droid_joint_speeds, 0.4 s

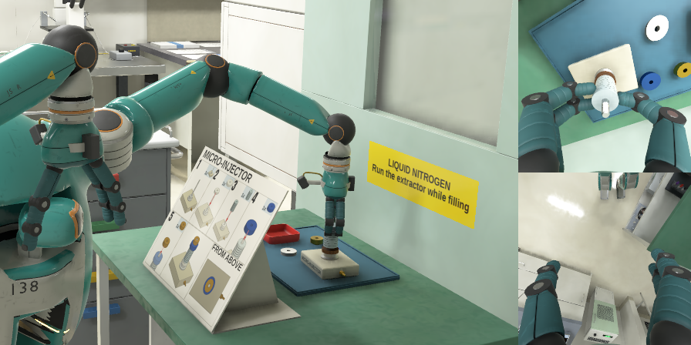R joints 107 56 -51 110 116 -111 -5, 354 -114 325, 0 0 -100, 0 100 0, 126, tips 0 -75 146, 12 74 147, -12 74 147. L joints 79 115 -98 82 -65 68 103, 284 680 94, -1 0 -100, -58 81 0, 23, tips 0 22 129, 12 -19 131, -12 -17 131. Torso joints 475. Base. Camera 1189 -831 696, -57 78 -26, 80 60 3

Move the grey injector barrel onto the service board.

[0.00, 0.00, 0.00, 0.00, 0.00, 0.00, 0.00, 0.00, 0.000, 0.000, 0.000, 0.000, 0.000, 0.000, 0.000, 0.000, 0.000, 0.11, 0.13, 0.33, -0.03, -0.10, 0.45, 0.03, 0.94, 0.000, 0.000, 0.000, 0.000, 0.000, 0.000, 0.000, 0.000, 0.000, 0.000, 0.000, 0.000, 0.000]
